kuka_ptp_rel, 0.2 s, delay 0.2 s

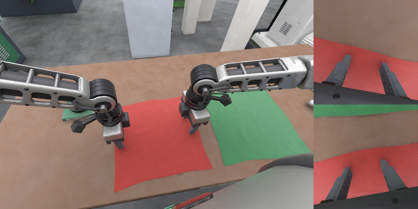R joints 64 60 -91 124 -114 79 -18, 329 -223 873, 0 0 -100, -99 11 0, 55. L joints 94 12 -121 104 -93 60 -5, 358 23 873, 0 0 -100, 99 -11 0, 56. Torso joints 465. Base. Head -19 52. Camera 111 -24 1331, 58 -20 -79, -32 -95 0

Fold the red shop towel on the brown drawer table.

R: PTP_REL {A1 -0.36, A2 0.17, A3 -0.06, A4 -0.51, A5 -0.03, A6 -0.89, A7 -0.79}
R: GRIP(46.3)
L: PTP_REL {A1 -0.32, A2 -0.17, A3 -0.02, A4 -0.67, A5 0.24, A6 0.00, A7 -0.54}
L: GRIP(46.2)
